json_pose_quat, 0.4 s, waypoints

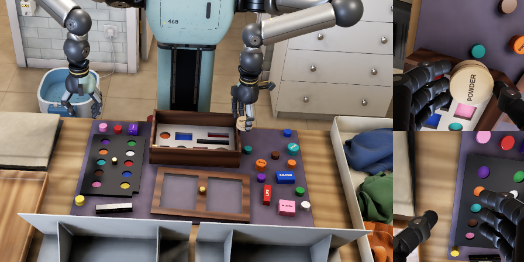R 413 -332 177, 1 1 -100, -17 98 1, 50, tips 0 -35 145, 23 33 146, 0 33 146, -23 33 146. L 367 191 136, 0 1 -100, 98 21 0, 50, tips 0 50 144, 23 -18 147, 0 -18 147, -23 -18 147. Base. Camera 1822 -46 1314, -76 4 -65, 1 100 6
{"right": {"position": [0.413, -0.332, 0.177], "rotation": [0.003, -0.087, 0.996, 0.004], "gripper": 0.050, "thumb": [0.000, -0.035, 0.145], "index": [0.023, 0.033, 0.146], "middle": [0.000, 0.033, 0.146], "ring": [-0.023, 0.033, 0.146]}, "left": {"position": [0.367, 0.191, 0.136], "rotation": [0.003, -0.630, -0.777, -0.002], "gripper": 0.050, "thumb": [0.000, 0.050, 0.144], "index": [0.023, -0.018, 0.147], "middle": [0.000, -0.018, 0.147], "ring": [-0.023, -0.018, 0.147]}, "base": [0.000, 0.000, 0.000]}

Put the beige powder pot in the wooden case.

{"right": {"position": [0.413, -0.333, 0.177]}, "left": {"position": [0.402, 0.135, 0.130], "rotation": [0.001, -0.444, -0.896, -0.001], "gripper": 0.035, "thumb": [0.000, 0.045, 0.144], "index": [0.023, -0.018, 0.146], "middle": [0.000, -0.011, 0.144], "ring": [-0.023, -0.018, 0.146]}, "base": [0.000, 0.000, -0.001]}
